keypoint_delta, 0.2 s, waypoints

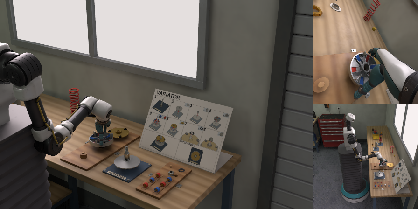R -273 968 1833, 0 100 0, -17 0 98, 96, tips 15 -28 114, 21 122 115, 4 121 116, -13 121 113, -29 119 90. Base. Camera 1028, 0 40 92, 100 0 0

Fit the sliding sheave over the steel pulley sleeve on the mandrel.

R500508499500500502500500502t500502501i500493505m500495504r500496503l500498502 B500500500
